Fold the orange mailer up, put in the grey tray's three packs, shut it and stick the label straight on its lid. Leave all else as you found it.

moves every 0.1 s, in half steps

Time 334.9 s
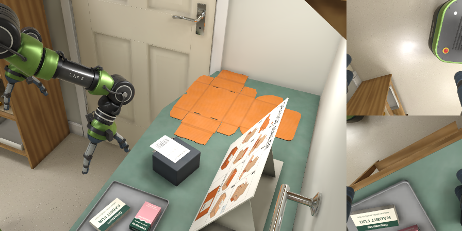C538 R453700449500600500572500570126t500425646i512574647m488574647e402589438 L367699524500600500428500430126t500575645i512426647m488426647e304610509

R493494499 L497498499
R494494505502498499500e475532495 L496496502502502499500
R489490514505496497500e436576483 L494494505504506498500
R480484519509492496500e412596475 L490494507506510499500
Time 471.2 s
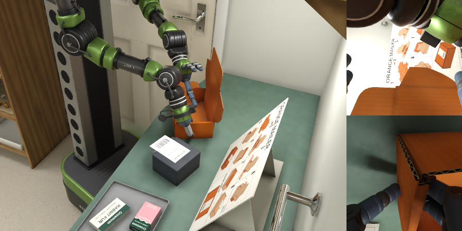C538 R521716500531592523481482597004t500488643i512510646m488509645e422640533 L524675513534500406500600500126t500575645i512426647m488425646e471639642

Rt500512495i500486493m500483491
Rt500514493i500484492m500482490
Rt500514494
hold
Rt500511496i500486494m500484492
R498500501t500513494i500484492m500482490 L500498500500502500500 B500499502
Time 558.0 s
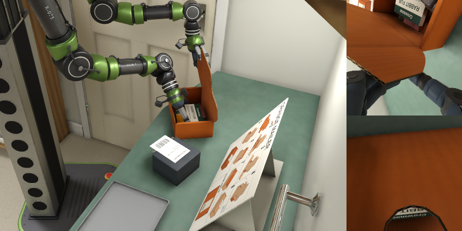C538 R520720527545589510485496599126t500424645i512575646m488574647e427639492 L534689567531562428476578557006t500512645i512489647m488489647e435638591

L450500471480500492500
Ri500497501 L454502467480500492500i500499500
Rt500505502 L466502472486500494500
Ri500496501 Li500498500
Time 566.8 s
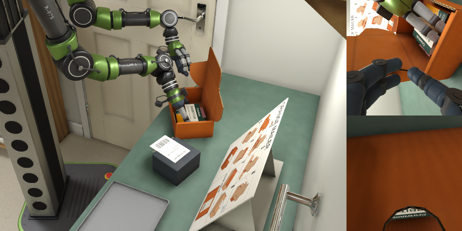C538 R520720527545589510485497599126t500425645i512575646m488574647e427639492 L518690563539534414487594532007t500513646i512489646m488489646e415642591

Ri500476507
Ri500475507
hold
L503502501
L504504500
Ri500474507
hold
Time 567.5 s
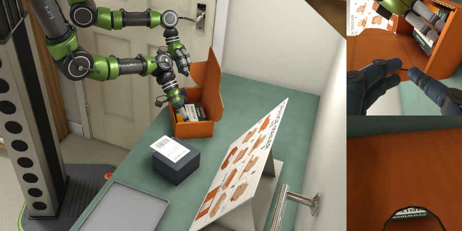C538 R520720527545589510485496599126t500425645i512575646m488574647e427639492 L518691564539534414487594532007t500513646i512489646m488489646e416642591

Rt500516506
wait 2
Ri500474507 L512500512
L523500520
Ri500474507 L536498514
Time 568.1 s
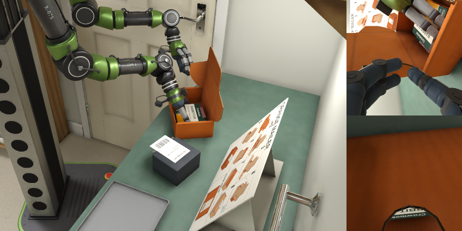C538 R520720527545589510485496599126t500425646i512574646m488574647e427639492 L521690566539534414487594531007t500513646i512489646m488489646e417641591

Rt500517505 L541498497
L533498477
L517498462
Ri500473507 L502498450
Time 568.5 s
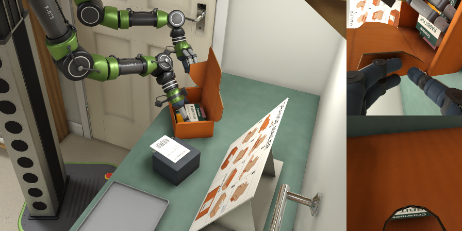C538 R520720527545589510485496599126t500425645i512575646m488574647e427639492 L525690562539534414487594532007t500513646i512489646m488489646e422641592

L498496443
L503496438
L515496439
L530498447
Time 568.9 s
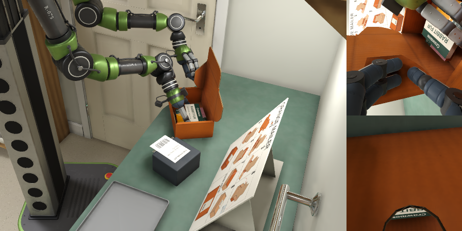C538 R520720527545589510485496599126t500425645i512575647m488574647e427639492 L526689553539534414486594532006t500513646i512489646m488490646e422641590

L542500455m500499501
L546502466m500498502
Ri500472506 L545504473
L541506484m500497502
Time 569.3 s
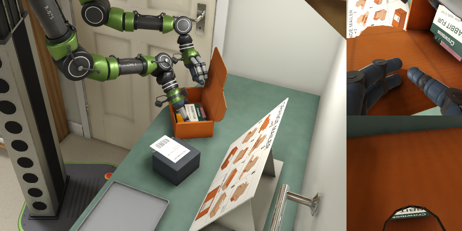C538 R520720527545589510485496599126t500425645i512575647m488574647e427639492 L533689546539534414487594531007t500513646i512489646m488490646e429639589

L537506488
L526504494
L515502495
hold
